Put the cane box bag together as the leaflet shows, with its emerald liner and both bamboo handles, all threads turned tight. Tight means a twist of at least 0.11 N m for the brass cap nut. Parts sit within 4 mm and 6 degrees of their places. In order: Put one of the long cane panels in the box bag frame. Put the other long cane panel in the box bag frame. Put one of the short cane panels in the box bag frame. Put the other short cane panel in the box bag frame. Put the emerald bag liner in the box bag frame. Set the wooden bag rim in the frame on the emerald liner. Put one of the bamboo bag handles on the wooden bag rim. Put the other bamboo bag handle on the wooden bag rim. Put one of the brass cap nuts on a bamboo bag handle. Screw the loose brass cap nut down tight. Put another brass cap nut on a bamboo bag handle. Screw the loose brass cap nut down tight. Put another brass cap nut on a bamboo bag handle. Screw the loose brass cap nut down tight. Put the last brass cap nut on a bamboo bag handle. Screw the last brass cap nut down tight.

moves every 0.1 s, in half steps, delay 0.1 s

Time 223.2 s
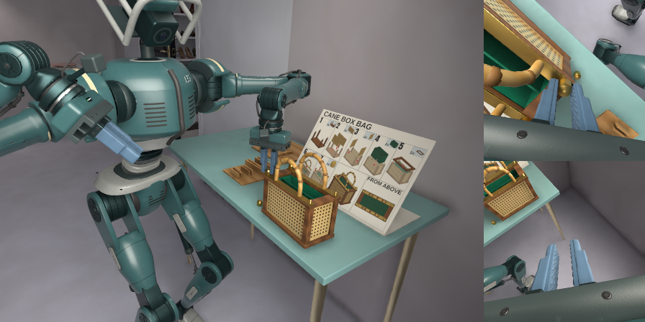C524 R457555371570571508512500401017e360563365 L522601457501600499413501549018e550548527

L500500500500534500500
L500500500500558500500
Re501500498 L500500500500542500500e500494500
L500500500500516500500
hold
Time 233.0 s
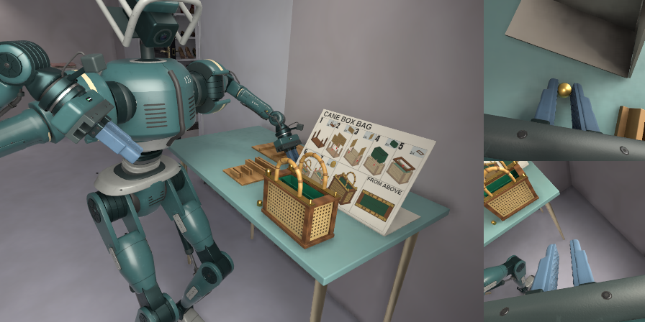C524 R457555371570571508512500401017e360563365 L561632540540578453424500435018e478556596

L497406498500518500500e476496501
L498398496500522500500e486498500
L498396496498526499500
L498396496497528501500
L499396497499526502500
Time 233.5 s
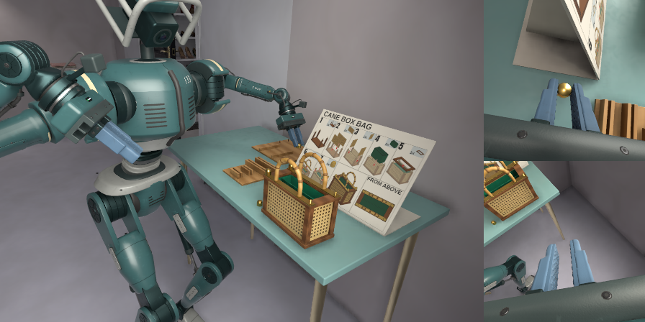C524 R457555371570571508512500401017e360563365 L560607539531578447413501450018e473554596

L499398494500526500500e530496498
L499402490500526500500e534500499
L501412481500526500500e545496497
L503432463500526500500
L507450442498526499500
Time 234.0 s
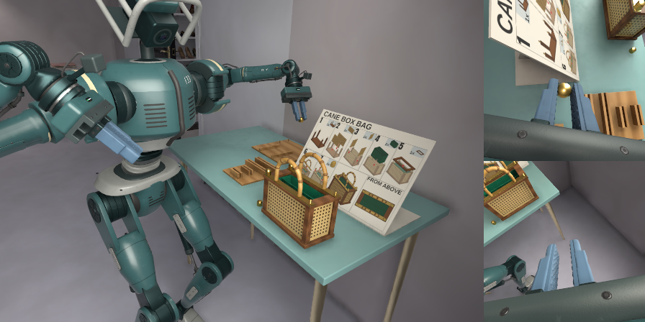C524 R457555371570571508512500401017e360563365 L559580537517579441404500473018e480553596

L509474422499526502500
L510490406500524500500
L510498398500524500500
L511498397498524499500
L512500395498524499500
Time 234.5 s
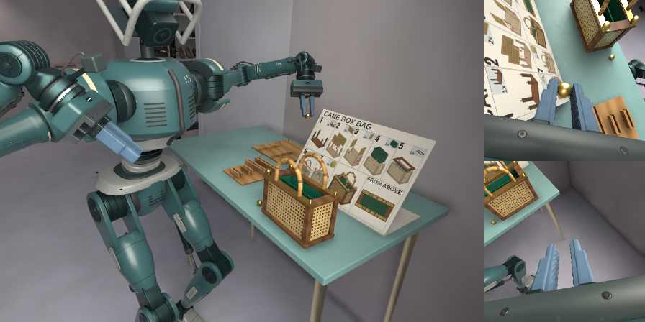C524 R457555371570571508512500401017e361563365 L561573516502579439400500496018e500549591

L512500395498524499500
L511500397500524500500
L511500397500524500500
L511500397500524500500
L511500397498524499500
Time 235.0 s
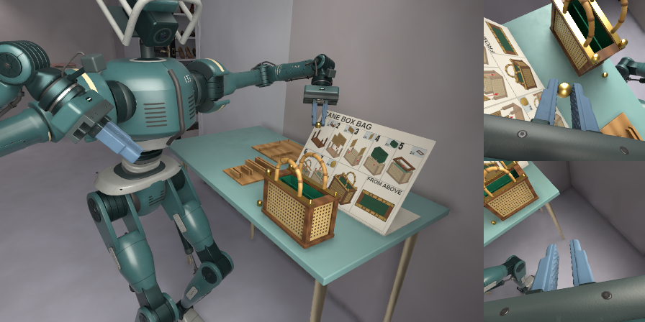C524 R457555371570571508512500401017e360563365 L564573487488579439402500520018e524548577

L510500398498524499500
L510500398500524500500
L511500397500524500500
L511502397499524497500
L511502400499524497500e539492394
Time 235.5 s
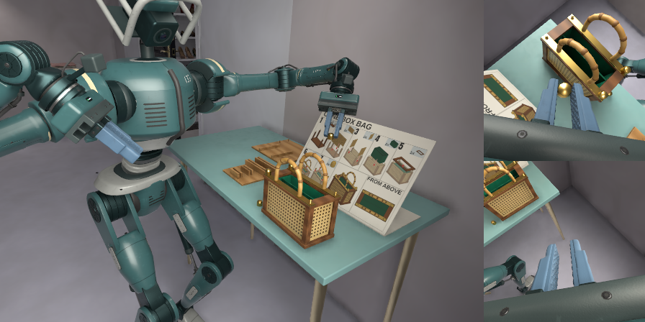C524 R457555371570571508512500401017e360563365 L567573460474579444409500542018e543548553

L512502402498524499500e531490391
L510512413500524500500
L505530427500524500500
L505550448498524499500
L504564469498524499500
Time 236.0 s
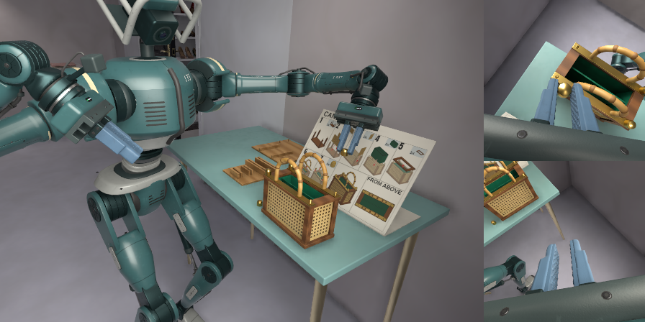C524 R457555371570571508512500401017e361564365 L569576435462579452422500562018e551547524

L500570486500520500500
L498566496501516498500
L499548502501512498500
L501528503
L499512502500502500500
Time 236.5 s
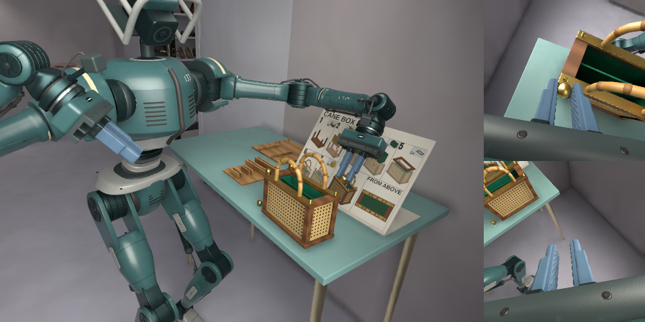C524 R457555371570571508512500401017e361564365 L569593431454579459434501575018e550554514

hold
L500500500
hold
L500500500
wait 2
L495502497
L490504493
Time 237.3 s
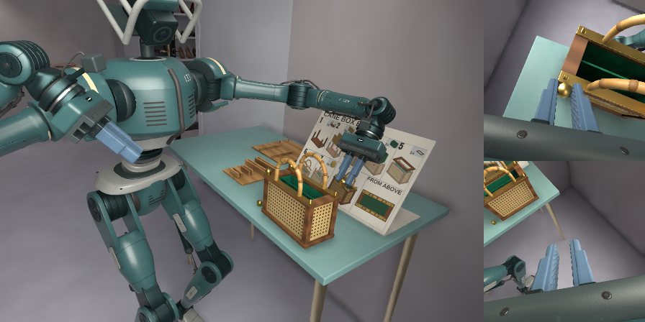C524 R457555371570571508512500401017e361564365 L569594431454579459434501575018e550555514

L483508486
L479510484
L482508488
L488504492499500502500
hold
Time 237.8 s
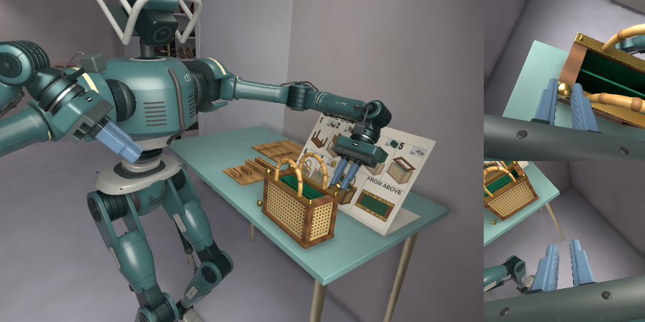C524 R457555371570571508512500401017e361564365 L565596428454579459434501575018e550556513

hold
hold
L500500500
L498504499502500501500
L498506499
L500508500
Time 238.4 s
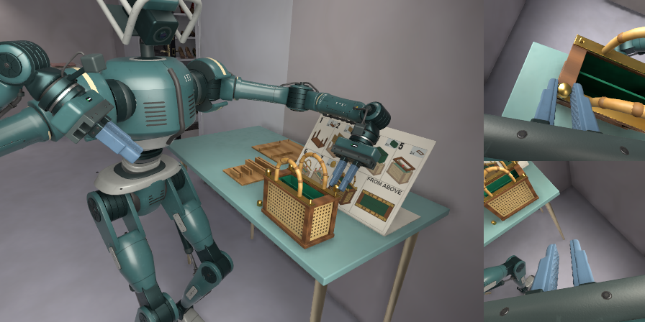C524 R457555371570571508512500401017e361564365 L564597427453578460434500576018e550556513

L500510500
L500512500
L500512500
L500510500
L500508500
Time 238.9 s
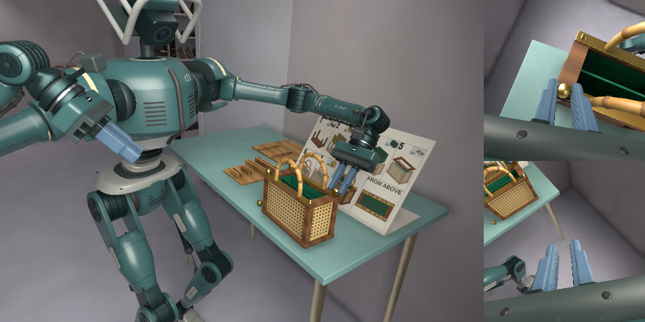C524 R457555371570571508512500401017e361564365 L564599427453578459434500576018e550558513

L500500500
hold
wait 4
L500500500500500500510
L500500500500500500508
hold
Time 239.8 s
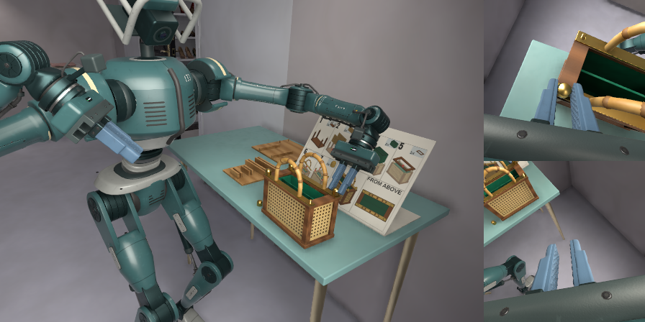C524 R457555371570571508512500401017e361564365 L564599427453578459434500576019e550558513

hold
hold
hold
L500500500505498496500
L500500500510492492500
L500500500516488487500
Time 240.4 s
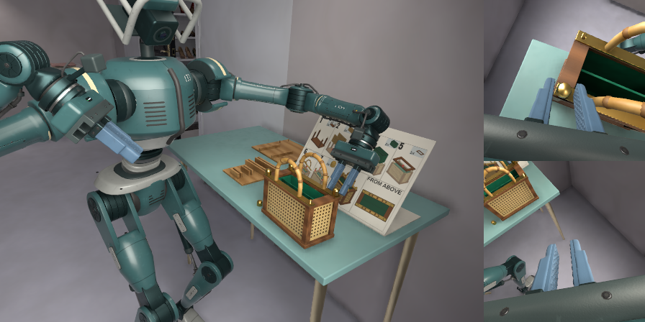C524 R457555371570571508512500401017e361564365 L565599427454579460434499575026e550557513

L500500500521484483500
L501500498524482482500
L501502498524480482500
L502502501524482482500
L501500503524482482500
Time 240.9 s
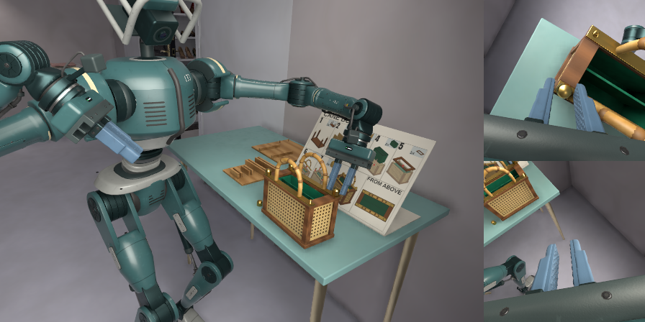C524 R457555371570571508512500401017e361564365 L565600427472591471423496564026e550552512

L500502500524482482500
L500502500524482482500
L502502501524482482500
L502502501524482482500
L501502503519486486500
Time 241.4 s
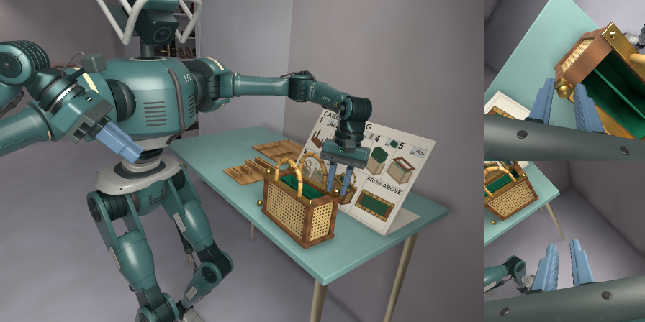C524 R457555371570571508512500401017e361564365 L565600427491599489413497549026e550546506

L502502501514484490500
L500502500508454496500
L498502499503420499500
L499500502500404500500
L502500501500402500500
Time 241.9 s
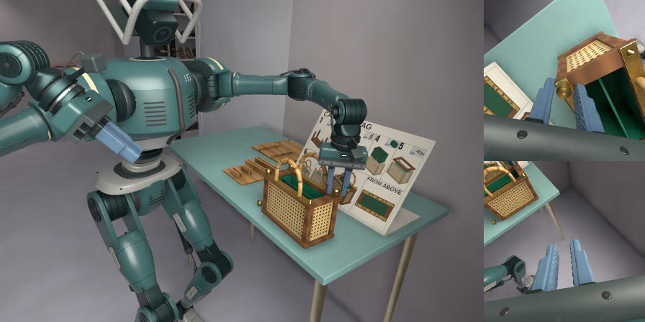C524 R457555371570571508512500401017e361564365 L565601427499600500401499512026e549544501

L502500501500402500500e500490500
L500500500501400498500
L498498499501400498500
L498500499500402500500
L500500500500402500500
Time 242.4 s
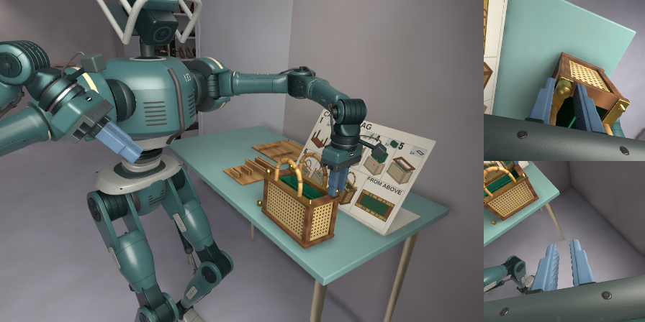C524 R457555371570571508512500401017e361564365 L565601428500600500431500428026e549542501

L502500501500400500500
L500500500500400500500
L500500500500402500500
L500500500500402500500
L500500500500400500500e499492497
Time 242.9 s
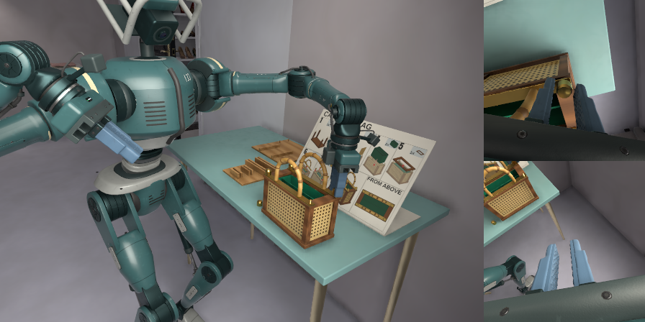C524 R457555371570571508512500401017e361564365 L565601428500600499516499401026e549542501

L500500500502402501500
L500500500502402501500
L500500500501400498500
L500500500501408498500
L500500500500442500500
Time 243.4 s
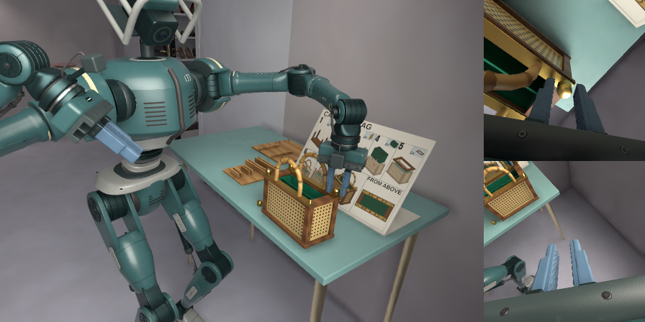C524 R457555371570571508512500401017e361564365 L565601428500600499589500454026e548540501

hold
hold
hold
L500500500500500500488
hold
hold
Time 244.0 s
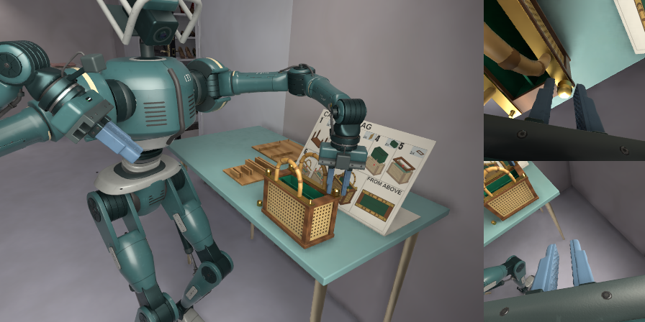C524 R457555371570571508512500401017e361564365 L565601427500600499597500478026e548540501

hold
hold
L500500500500500500495
L500500500500526500500
L500500500500574500500
L500500500500608500500
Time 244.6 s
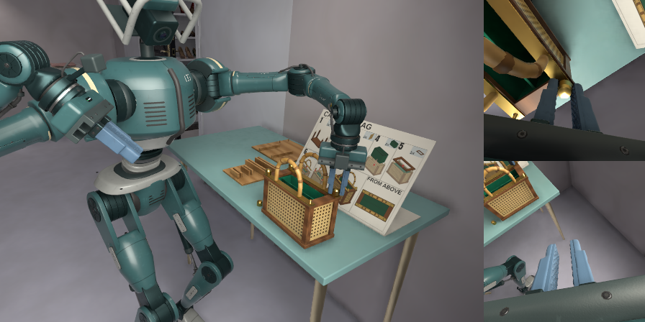C524 R457555371570571508512500401017e361564365 L565601427500600499593500463019e548540501

L500500500500618500500
L500500500500620500500e500500500
L500500500499620502500
L500500500499620502500
L500500500500618500500
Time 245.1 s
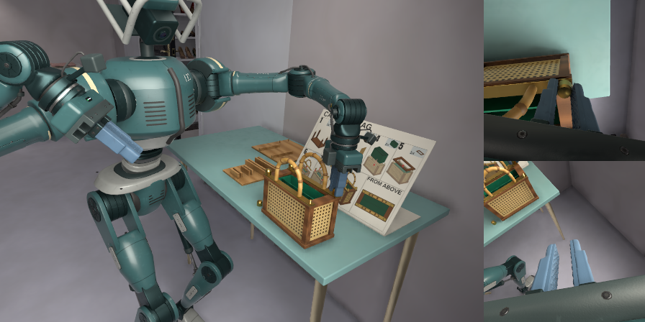C524 R457555371570571508512500401017e361564365 L565601428499600499509499400019e549541501

L501500498500618500500
L501500498500620500500
L501500498497620501500
L501500498497620501500
L499500497499620502500
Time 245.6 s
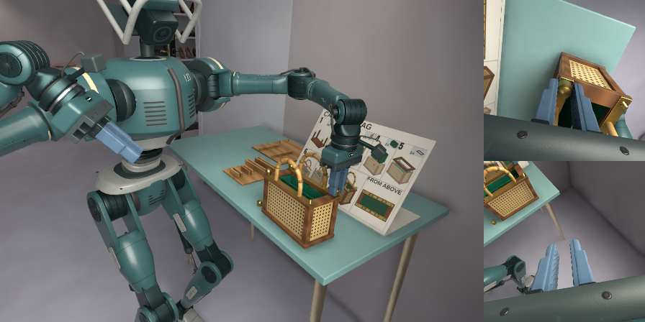C524 R457555371570571508512500401017e361564365 L565601428499600500414499448019e549543501

L499500497500620500500
L498498499499620502500
L500498500499620502500e500498500
L500498500499618502500
L500498500500618500500
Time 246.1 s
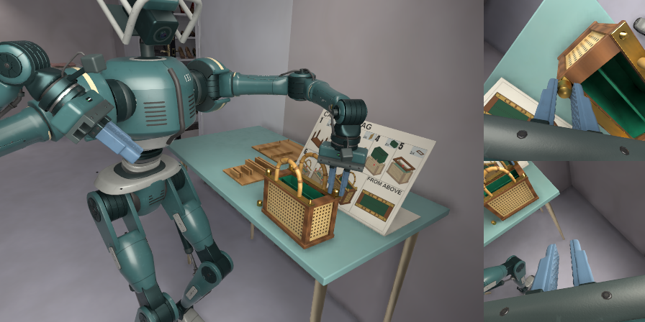C524 R457555371570571508512500401017e361564365 L565601427499600500416500555019e549544501

L500498500500620500500
L500498500499620502500
L499498502499620502500
L499498502500620500500
L499498502500594500510
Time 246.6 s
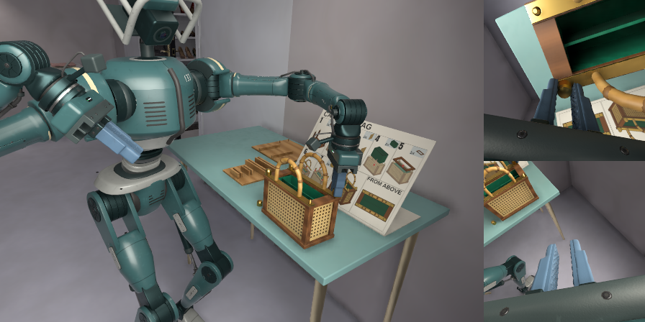C524 R457555371570571508512500401017e361564365 L565601427500600500512500599019e549545501

L500498500500546500507
L500500500
hold
L500502500500472500500
L500500500500424500500e499490497
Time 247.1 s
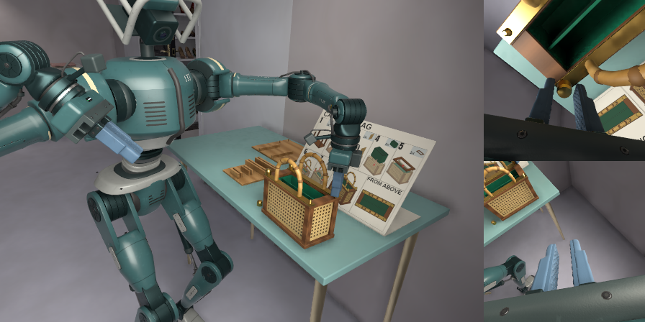C524 R457555371570571508512500401017e361564365 L565601427500600500541500591026e549545501

L500500500500392500500
L500498500500382500500
L499500502500380500500
L500500500500380500500
L500500500500380500500
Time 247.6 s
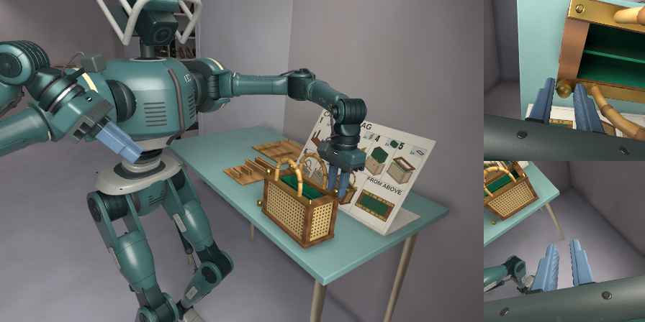C524 R457555371570571508512500401017e361564365 L565601428500600500444500583026e549544501

L500500500500382500500
L500500500500380500500
L500500500502380501500
L500500500502382501500
L500500500501382498500e499488497
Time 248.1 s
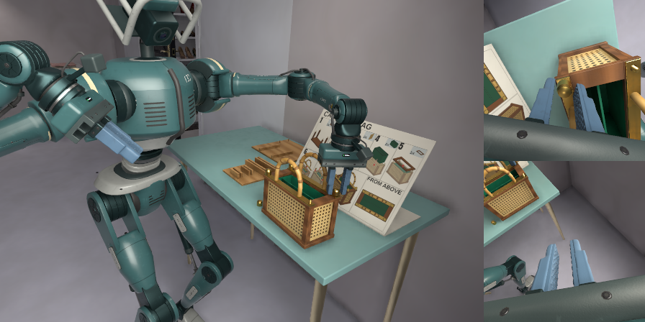C524 R457555371570571508512500401017e361564365 L565601428499600500401499486026e549544501

L500500500501380498500
L498500499500380500500
L500500500500380500500
L502500501501380498500
L500500500501380498500
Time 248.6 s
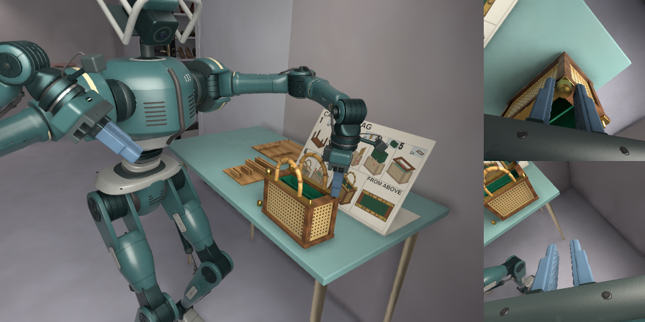C524 R457555371570571508512500401017e361564365 L565601427499600499469499405026e549542501

L498500499500380500500
L500500500500382500500
L502500501500382500500
L500500500500380500500e498488499
L500500500500380500500
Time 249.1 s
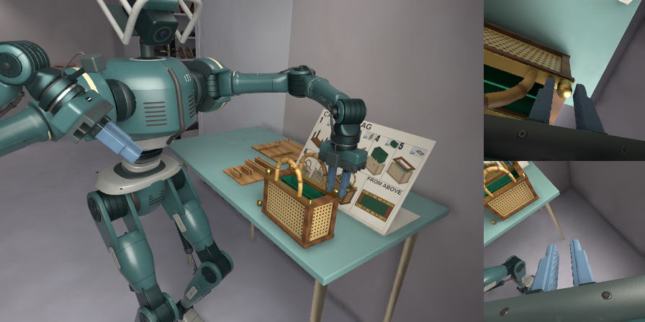C524 R457555371570571508512500401017e361564365 L565601428500600499572499431026e549541501

L500498500500408500500
L500500500502454501500
hold
hold
hold
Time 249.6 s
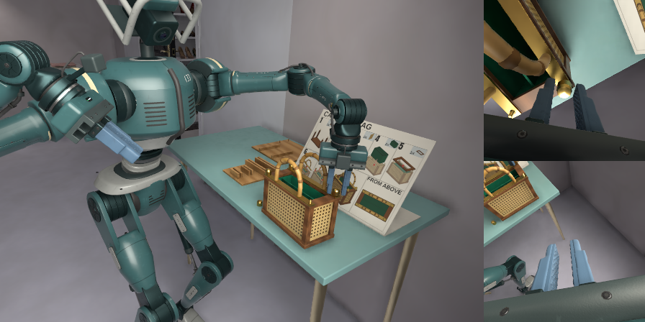C524 R457555371570571508512500401017e361564365 L565601427500600500597500478026e548540501

L500500500500500500489
hold
hold
hold
L500500500500528500500
L500500500500574500495
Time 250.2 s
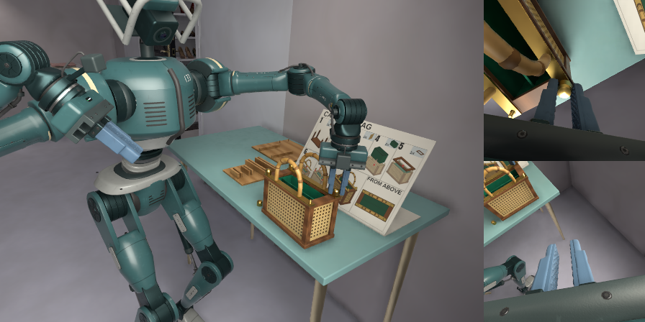C524 R457555371570571508512500401017e361564365 L565601427500600500597500475019e548540501

L500500500500608500500
L500500500499618502500
L500500500499620502500
L500500500497618501500
L500500500498620499500
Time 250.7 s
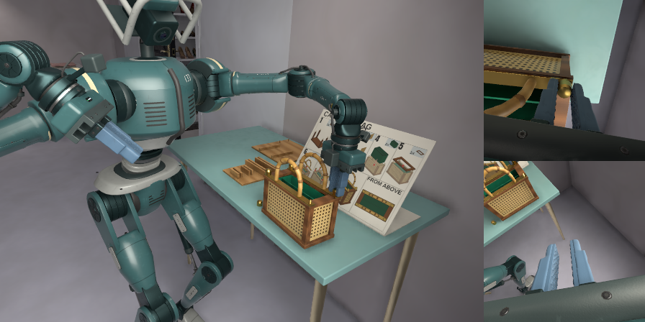C524 R457555371570571508512500401017e361564365 L565601427499600500531500405019e548541501

L500500500500620500500
L500500500500620500500
L500500500500618500500e500500500
L500500500499618502500
L500500500499620502500
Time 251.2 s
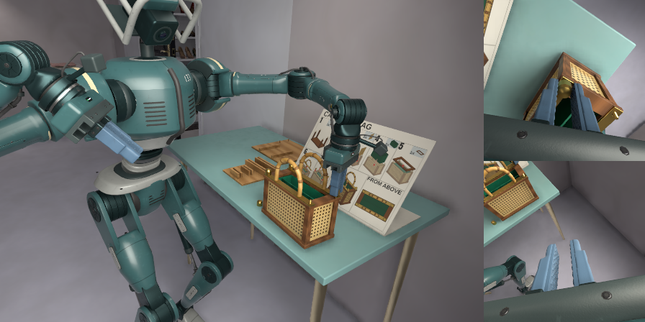C524 R457555371570571508512500401017e361564365 L565601427500600500428500430019e549543501

L500500500500620500500
L500500500500620500500
L500500500499620502500
L500500500499620502500
L500500500499620502500
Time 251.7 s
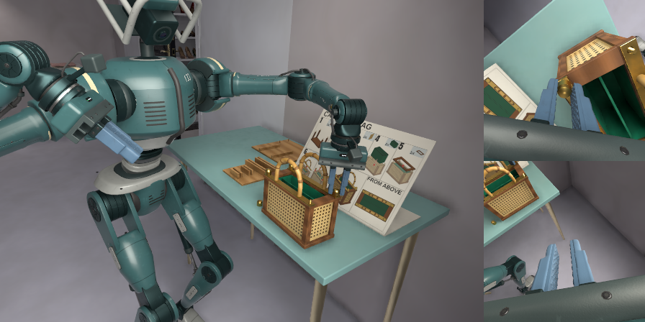C524 R457555371570571508512500401017e361564365 L565601427499600500406500535019e549544501

L500500500500618500500
L500500500500618500500e499494502
L500500500499620502500
L500500500499620502500
L500500500500620500500
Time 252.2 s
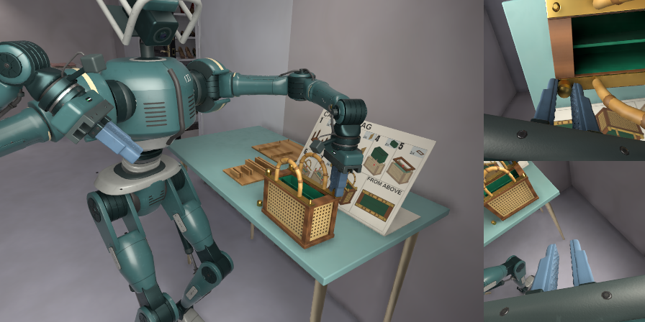C524 R457555371570571508512500401017e361564365 L565601427499600500490500600019e549544501

L500500500500594500510
L500500500500546500507
hold
hold
L500500500500472500500
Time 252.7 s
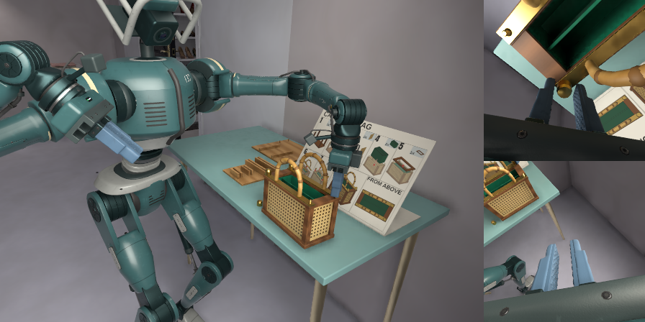C524 R457555371570571508512500401017e361564365 L565601427500600500543500590026e549545501

L500500500500426500500
L500500500500392500500
L500498500500382500500
L500498500500380500500
L500500500501380498500
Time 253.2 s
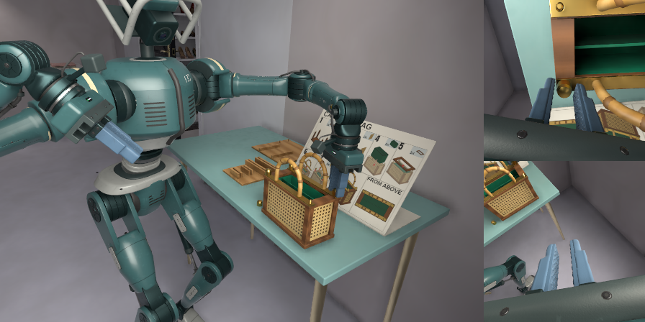C524 R457555371570571508512500401017e361564365 L565601427499600500464500593026e549545501

L500500500501380498500e499490497
L498500499500380500500
L500500500500380500500
L500502500500382500500
L500500500500380500500
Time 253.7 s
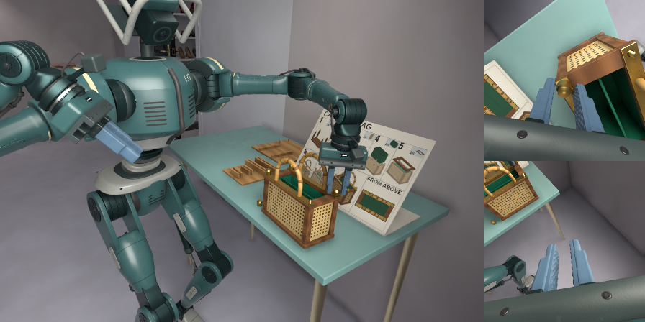C524 R457555371570571508512500401017e361564365 L565601427499600500400499508026e549543501

L500500500500380500500
L500500500501380498500
L500500500501382498500e499492497
L500500500500380500500
L500500500500380500500
